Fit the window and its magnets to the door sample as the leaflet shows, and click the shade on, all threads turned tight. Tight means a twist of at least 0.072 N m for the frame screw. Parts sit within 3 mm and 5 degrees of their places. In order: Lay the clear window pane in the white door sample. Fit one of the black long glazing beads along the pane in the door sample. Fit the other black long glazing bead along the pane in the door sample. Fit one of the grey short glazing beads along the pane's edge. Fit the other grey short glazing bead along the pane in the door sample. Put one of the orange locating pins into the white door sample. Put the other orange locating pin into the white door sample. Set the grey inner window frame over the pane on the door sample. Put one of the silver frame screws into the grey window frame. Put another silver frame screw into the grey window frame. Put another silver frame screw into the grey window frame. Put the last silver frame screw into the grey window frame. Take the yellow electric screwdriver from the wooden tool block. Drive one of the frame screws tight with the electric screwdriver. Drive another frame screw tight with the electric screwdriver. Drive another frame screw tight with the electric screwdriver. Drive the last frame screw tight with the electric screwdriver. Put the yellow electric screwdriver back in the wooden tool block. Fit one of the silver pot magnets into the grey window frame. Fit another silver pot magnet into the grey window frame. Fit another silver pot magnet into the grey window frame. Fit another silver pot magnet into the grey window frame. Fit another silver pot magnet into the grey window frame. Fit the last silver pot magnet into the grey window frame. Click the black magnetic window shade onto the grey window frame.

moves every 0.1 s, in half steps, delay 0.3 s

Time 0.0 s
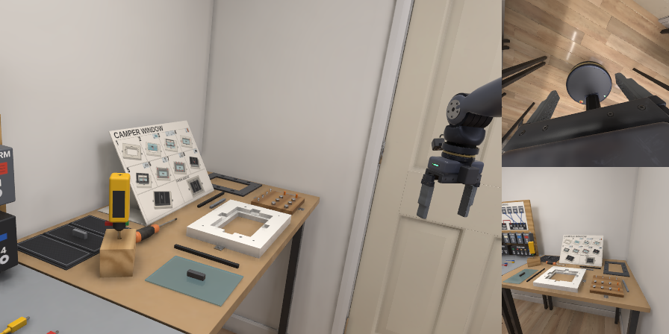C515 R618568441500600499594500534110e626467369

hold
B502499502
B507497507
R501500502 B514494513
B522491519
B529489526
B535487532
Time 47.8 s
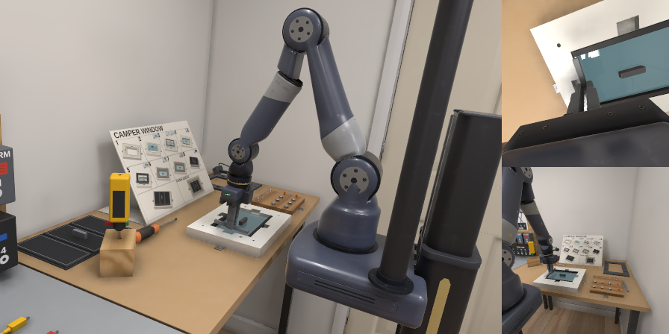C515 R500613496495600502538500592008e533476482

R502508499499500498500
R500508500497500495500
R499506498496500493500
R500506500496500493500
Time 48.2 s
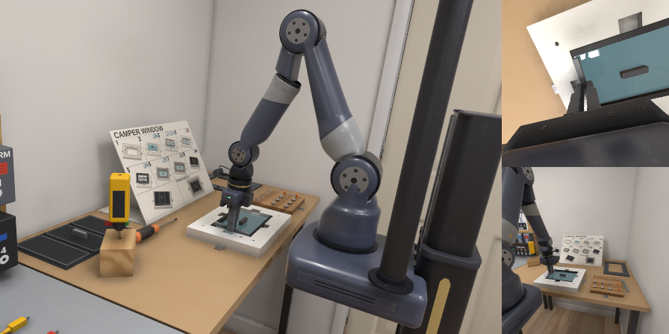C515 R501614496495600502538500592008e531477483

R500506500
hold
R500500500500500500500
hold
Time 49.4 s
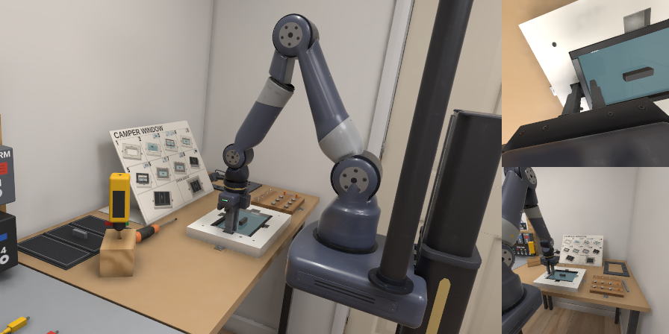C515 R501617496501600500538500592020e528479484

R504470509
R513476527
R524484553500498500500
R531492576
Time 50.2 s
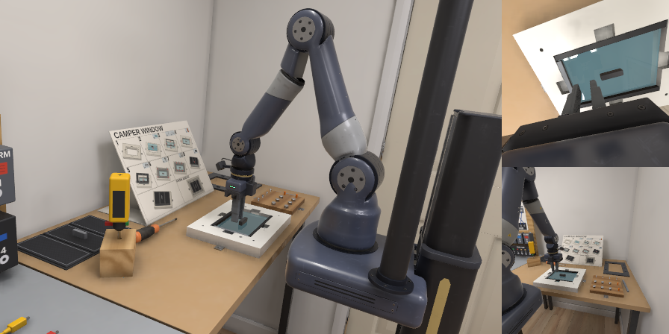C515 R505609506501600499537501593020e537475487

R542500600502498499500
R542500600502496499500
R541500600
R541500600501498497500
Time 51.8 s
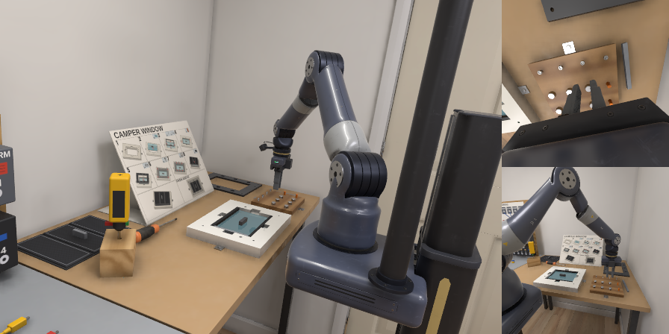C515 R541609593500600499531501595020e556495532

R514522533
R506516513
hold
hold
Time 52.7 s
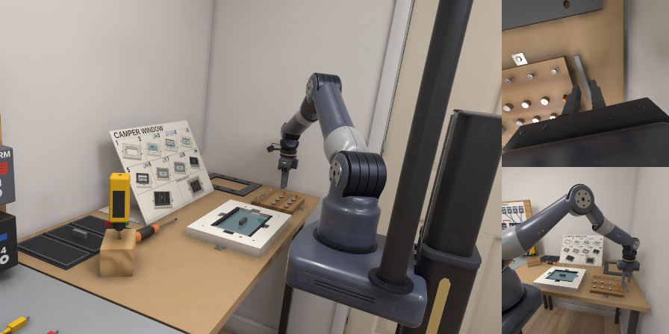C515 R549614612501600499530500596020e560509543

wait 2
R501506497500498500500
R501516497
R502524499
R500526500
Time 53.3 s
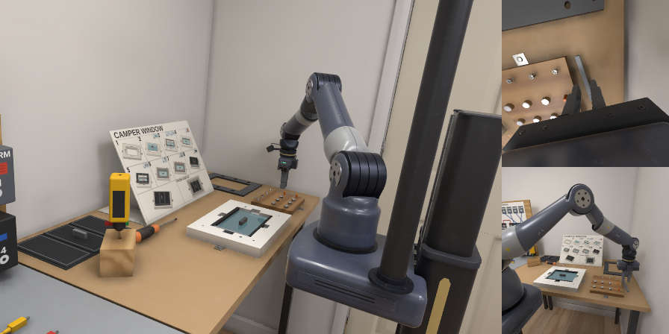C515 R548614612501600499530500596020e560509543

R499524498
R499518498
R501508497
hold
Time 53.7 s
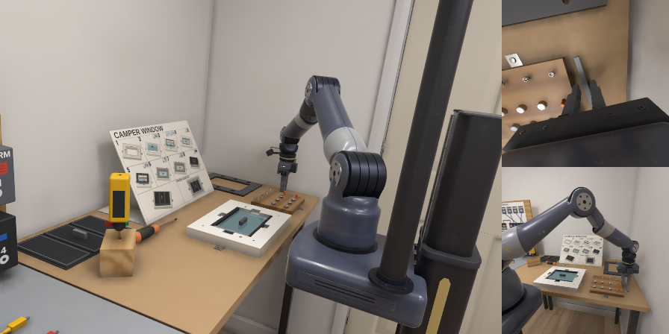C515 R549619612501600499529501596020e560512544

hold
R500498500498500501480
hold
R501500497
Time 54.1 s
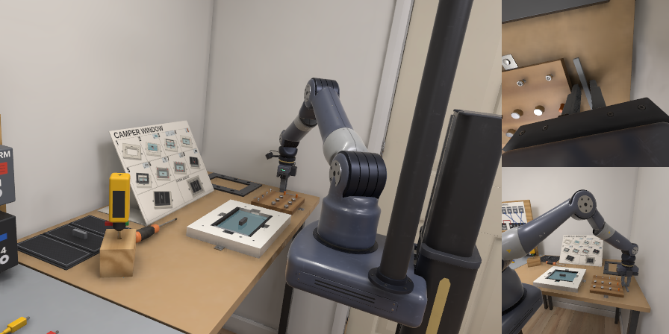C515 R548622612501600499529500596020e559513545

hold
hold
hold
R500486500
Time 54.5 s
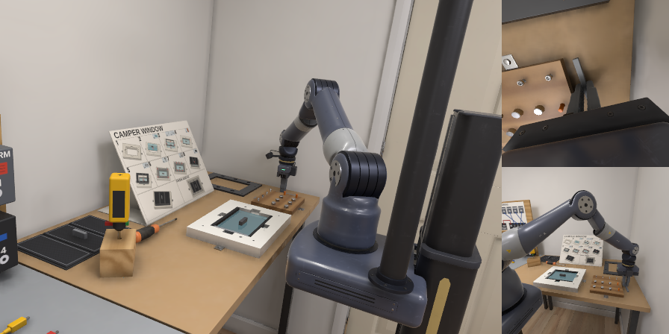C515 R549622612501600498529501596008e560513545

R499470498
R498452496
R496444488501502502500
R486450462
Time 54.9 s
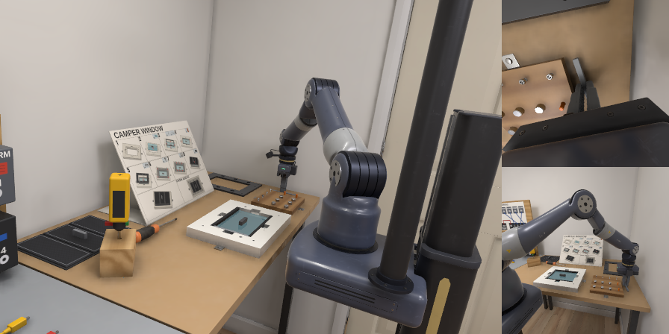C515 R548620612500600498529501596008e560513545

R474466435501502502500
R467482414501504502500
R463492402501504502500
R459496398501504502500
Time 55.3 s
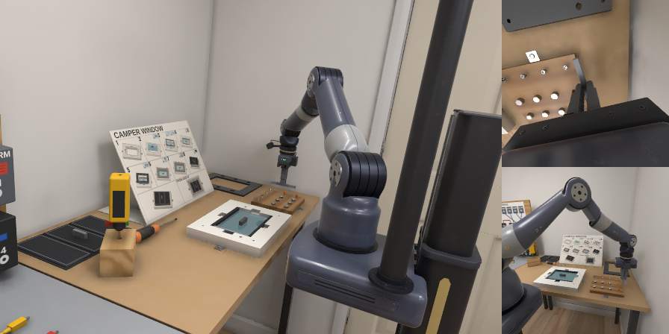C515 R546610607499600499530501596008e560504540

R459496400
R461498399499502503500
R461500399499504503500
R461500399499504503500
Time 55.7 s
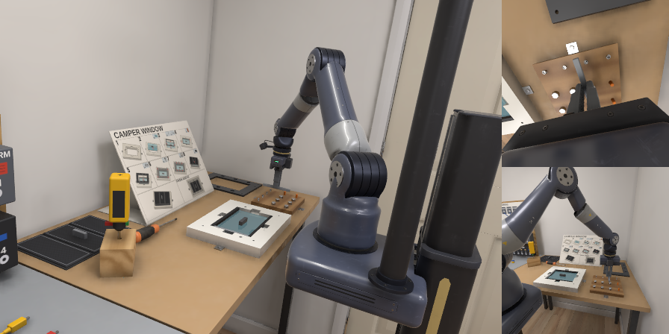C515 R537608586498600501533500595008e556492528

R459498400499502503500
R459498400499502503500
R459500400499504503500
R463504407499504503500
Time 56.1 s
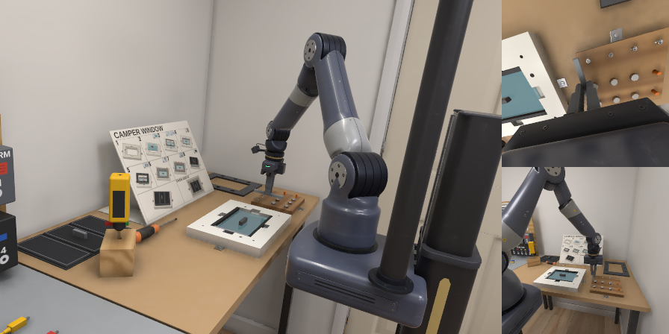C515 R529608564497600501535500594008e552483517

R468510418
R479514444499502503500
R488516470
R496510488
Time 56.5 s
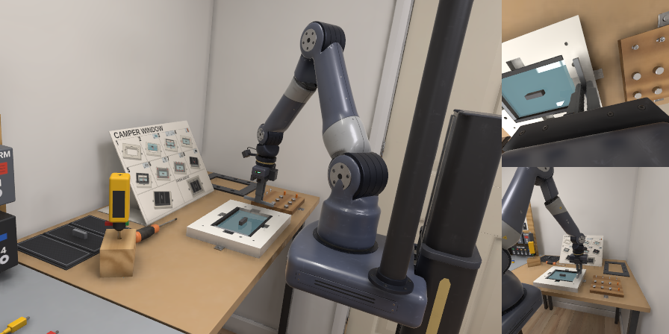C515 R520609543496600501537500593008e547478506

hold
R502500499
hold
hold
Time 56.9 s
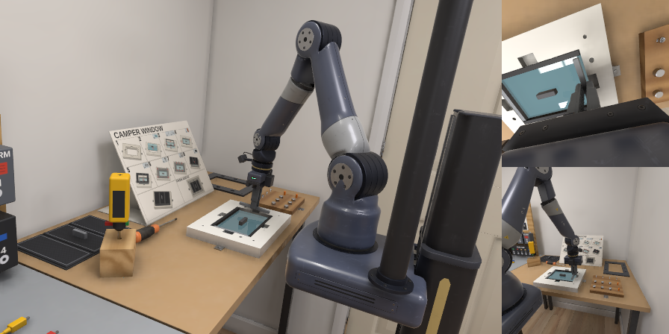C515 R517611537495600501538501593008e544478504

hold
R500500500
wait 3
R501504502502500499500
R501508502
R500508500
R502508499
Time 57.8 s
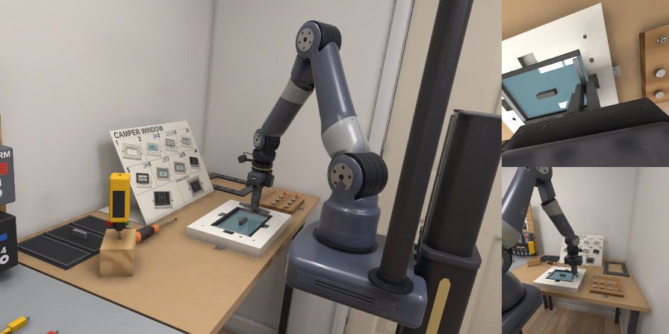C515 R517612537495600501538501593008e544478504

R504506498
R504506498
R504508500499500498500
R503508501498500496500
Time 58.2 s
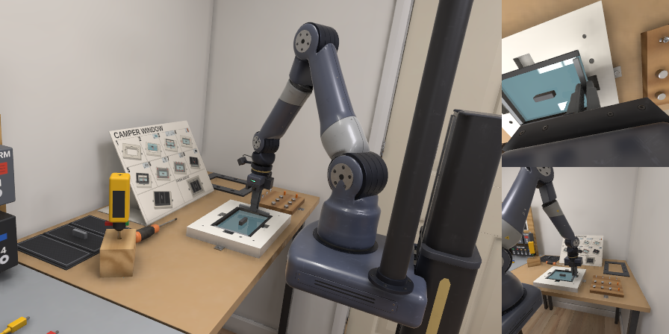C515 R518614537495600502538500593008e543479505

R501506502497500495500
R499506503498500492500
R498506501
R499506498499500498500
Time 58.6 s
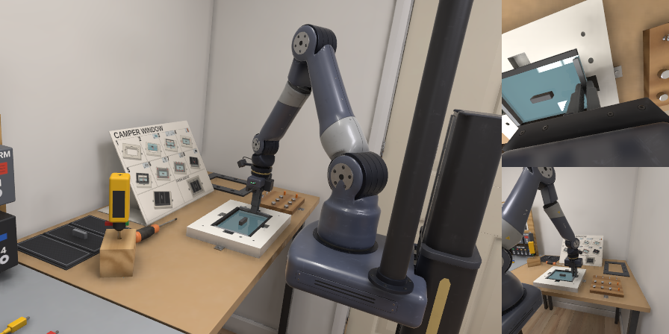C515 R518615537497600501538500593008e542480507

hold
hold
R502502499500500500512
hold
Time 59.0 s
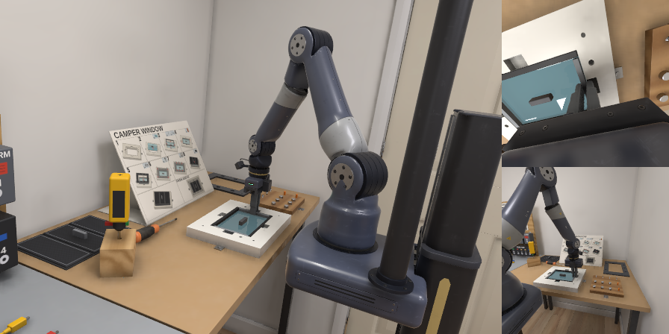C515 R518616537501600500538500593008e540482508

hold
hold
R501496502
R501486502
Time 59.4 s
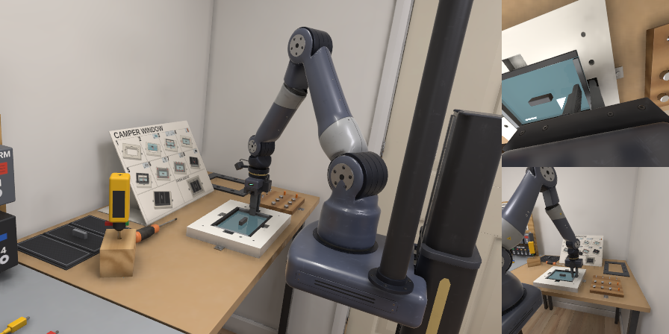C515 R518617537501600499538500593020e540482508

R501474502
R504470504
R509472513
R520480537
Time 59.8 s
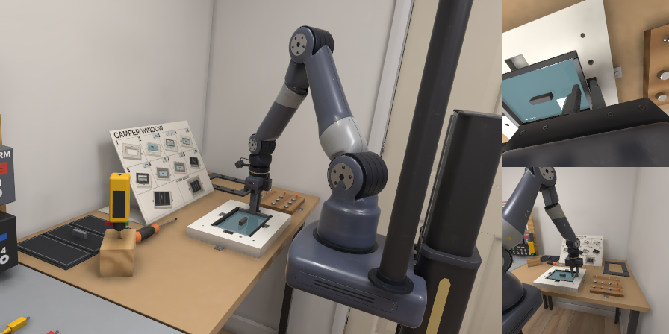C515 R518615537501600500538500593020e541481507

R530486561
R542492580
R547496591
R549498594
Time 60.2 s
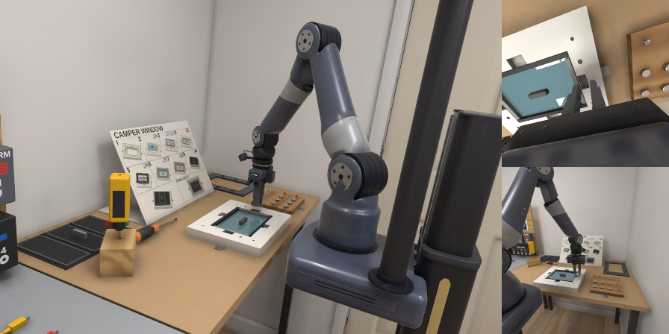C515 R521610543501600499538500593020e545479506

R547498595
R547498595
R549500594
R548500592
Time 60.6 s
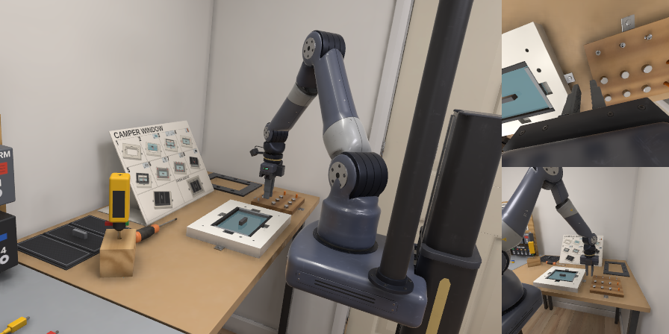C515 R531609563501600499538501593020e550482515

R548498592
R545500587
R540504576
R527508554
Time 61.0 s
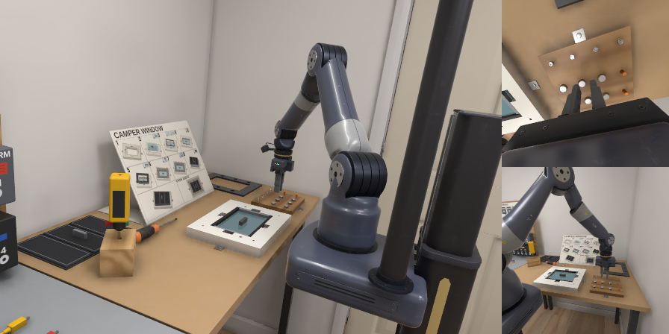C515 R541609584500600499538501593020e556489525

R515508530
R506504513
hold
hold
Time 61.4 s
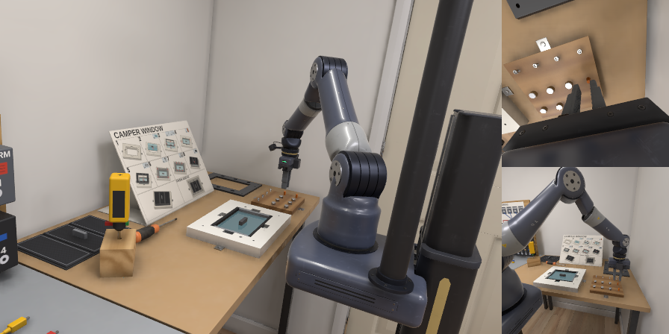C515 R549610598500600499538501593020e560497534

hold
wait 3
R498498496
hold
R501498497
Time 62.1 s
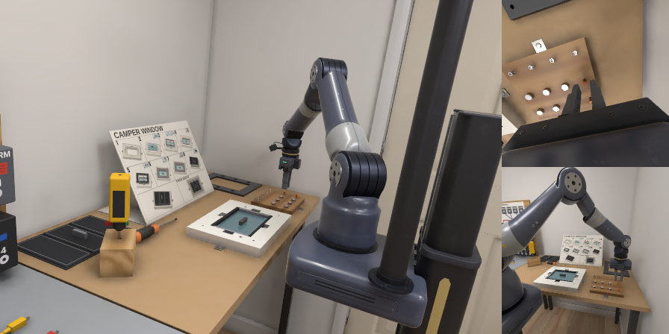C515 R549610599501600499538500593020e560498535

hold
R502500499
R500510500498502501500
R501520497
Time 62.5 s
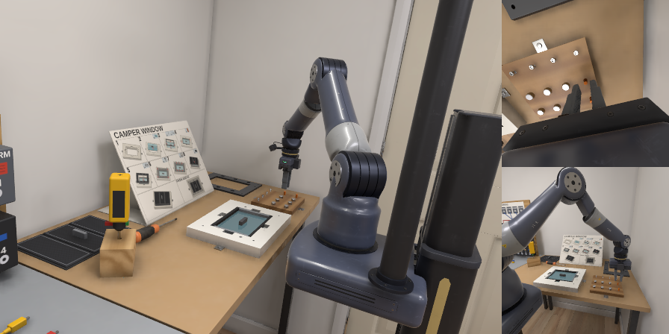C515 R549610599501600499538500593020e560498535

R501524497
R499524498
R500514500
hold
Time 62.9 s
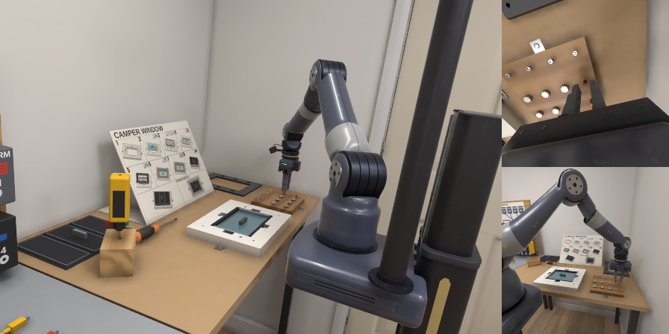C515 R549613599500600499539501592020e560499536

hold
R501498497500500500480
hold
hold
R499500498
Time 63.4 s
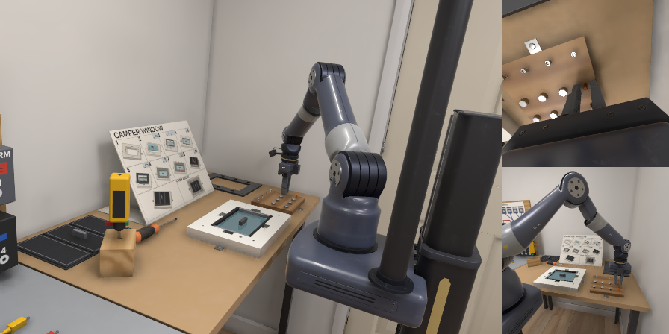C515 R549616599500600499539501592020e560501537

hold
hold
hold
hold
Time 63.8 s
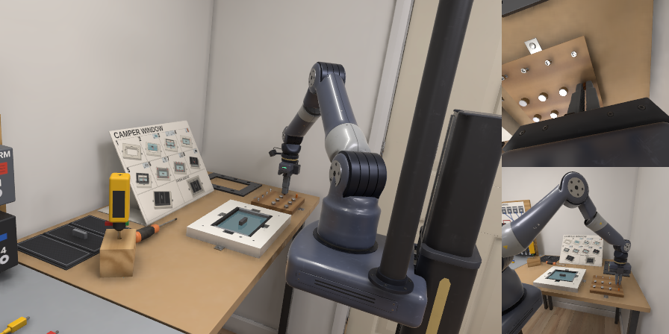C515 R549616599500600499539501592006e560501537

R500488500
R499474498
R500460496
R496454488
R489462463
R479474439
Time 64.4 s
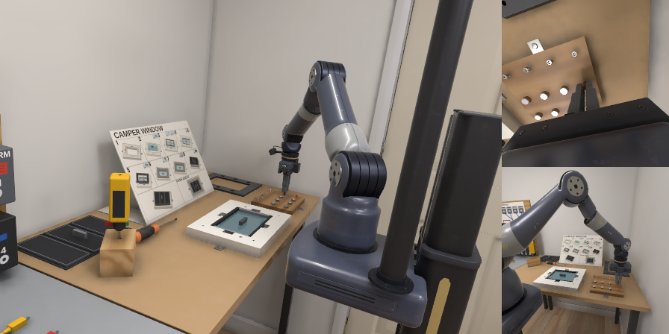C515 R549614599500600498539501592006e560500536

R471484418
R467492407
R467498402
R466498403
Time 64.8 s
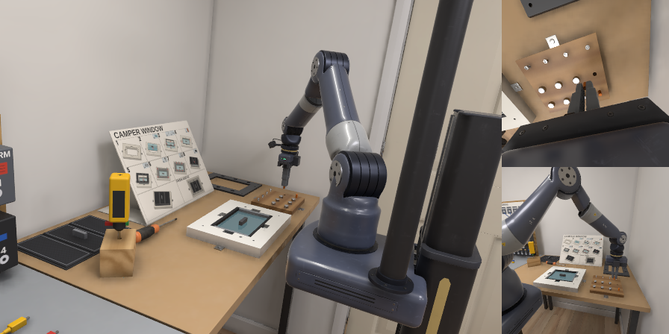C515 R546606592500600499539501592006e559492529

R466498403
R466500403
R466500403
R467498405
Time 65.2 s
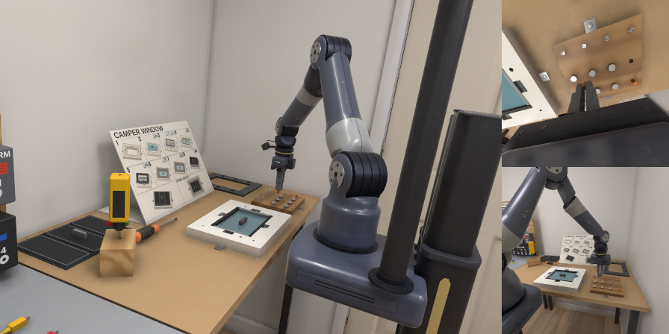C515 R539605571501600499539501592006e556483518

R466498403
R466500403
R468500404
R467500405
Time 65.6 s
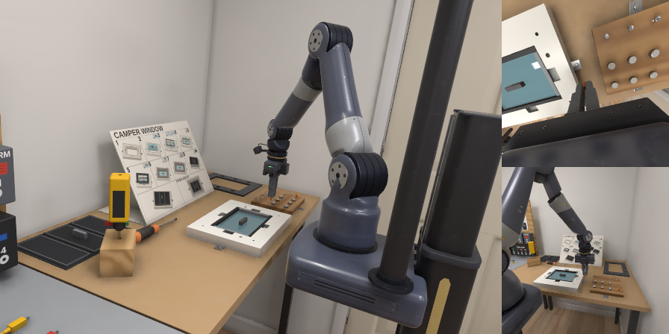C515 R531605550501600499539501592006e552477507

R466500403
R466500403
R466498403
R467498405
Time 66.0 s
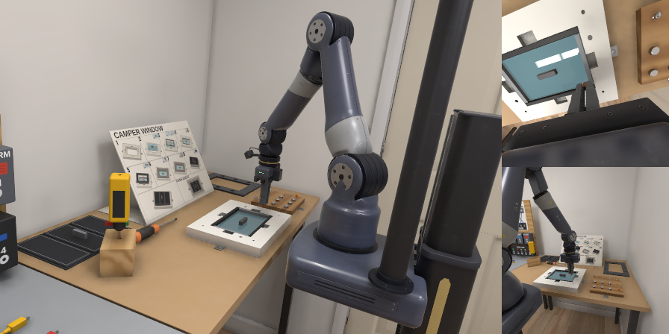C515 R523605529501600499539500592006e549473496

R464502404
R465504406
R469510415
R475518427
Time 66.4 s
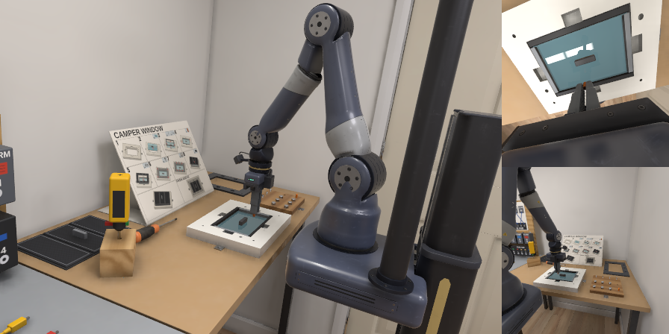C515 R516605508501600500539500592006e546471485

R484522454
R491520482
R496512496
hold
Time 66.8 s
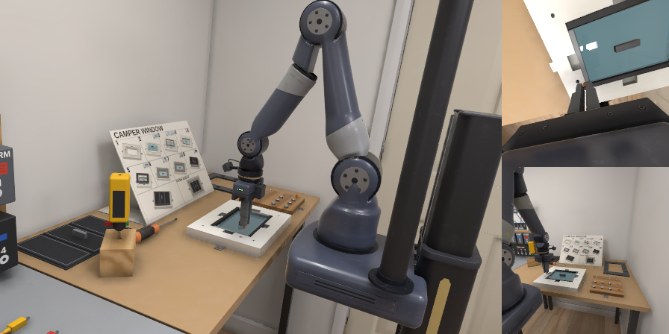C515 R509607489502600500539500592006e541471477

hold
hold
hold
hold
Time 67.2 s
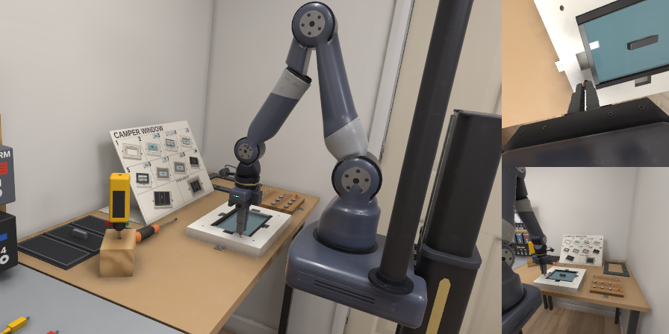C515 R508610486501600499539500592006e537473477

R502502504
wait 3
R502500499
R502502499503500501500
R502506499
R503508501500500500500
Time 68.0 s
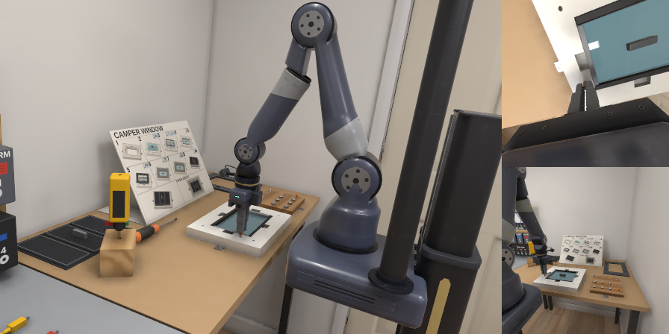C515 R508610487501600499539500592006e537473477

R503510501
R501510502
R500510500
R500508500
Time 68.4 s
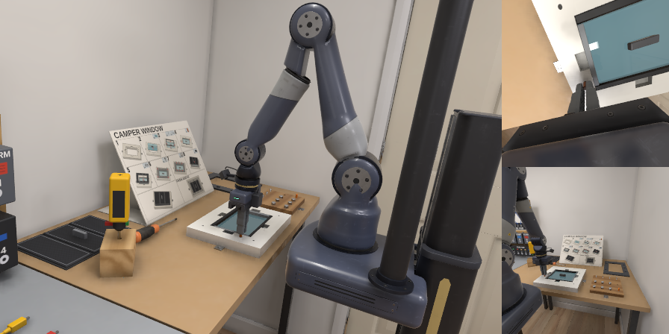C515 R508612487501600500539500592006e535474478

R502506499
hold
R503502501
hold
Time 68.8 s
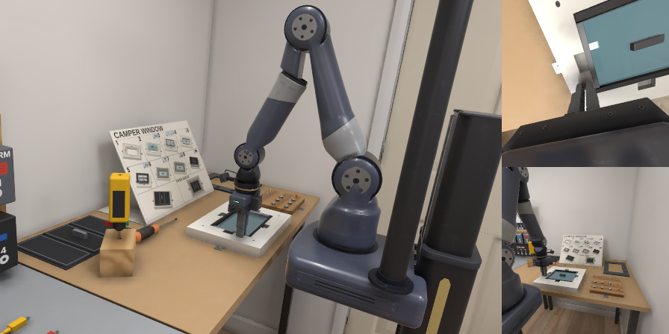C515 R508614487501600500539500592006e533475478

hold
R500500500
hold
hold
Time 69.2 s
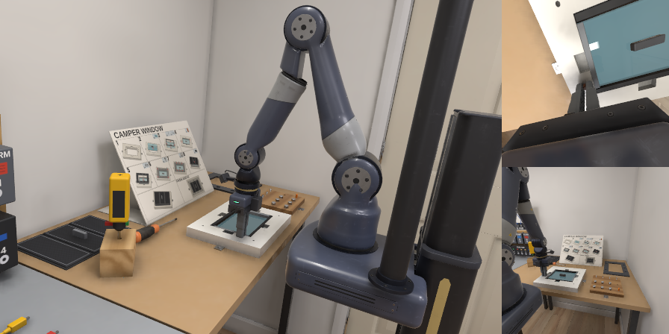C515 R508614487501600500539500592006e533475478

hold
R501500502500500500514
hold
hold
hold
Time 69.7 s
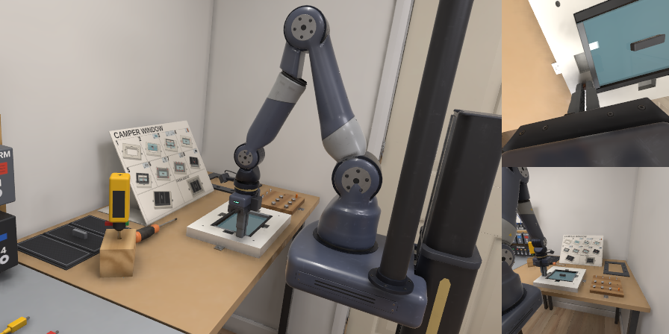C515 R508614487501600500539500592006e533475478

R502494499
R502484499
R504476503
R507476510
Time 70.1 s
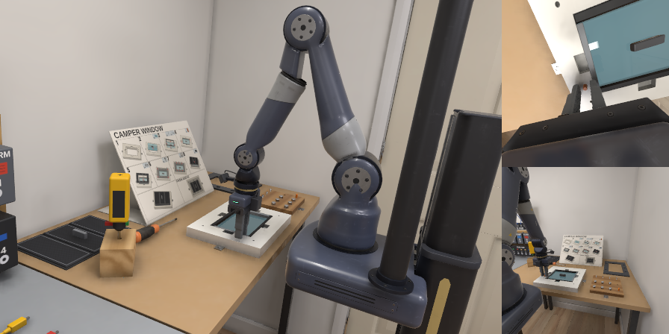C515 R508614487501600500539499592020e533475478

R514480524
R525486550
R534492574
R544498590
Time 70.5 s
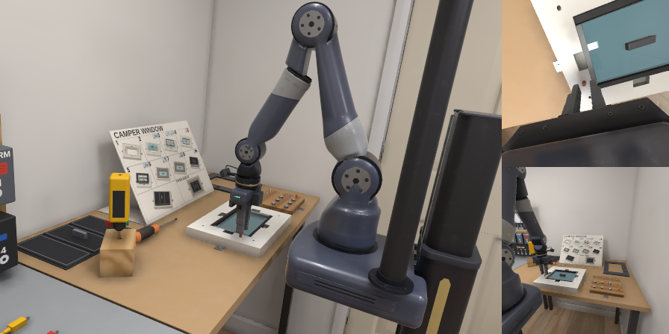C515 R509610488501600500539500592020e538472477

R549500599
R549500600
R549500600
R549500600
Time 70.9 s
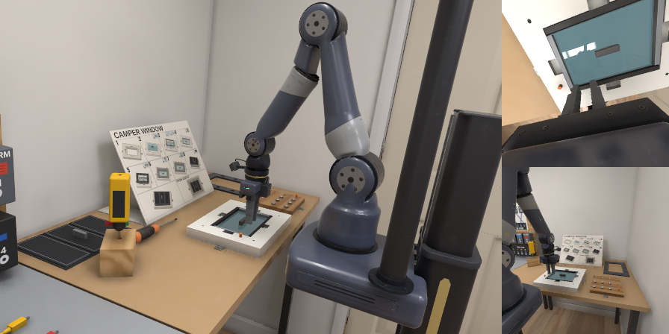C515 R516608502501600499539500592020e543471484

R549500600
R549500599
R548498601
R548500601
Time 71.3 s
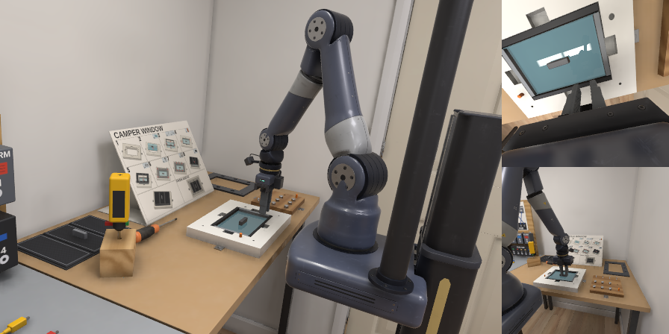C515 R526608523500600499539501592020e549473495

R549500600
R549500599
R547500600
R546500598
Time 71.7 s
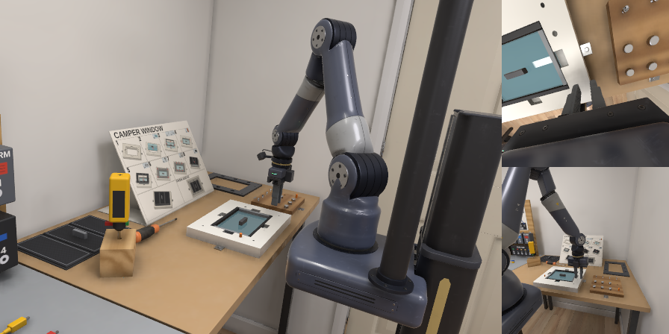C515 R538608548500600499539501592020e556477509

R547500600
R548500597
R546502593
R544504590
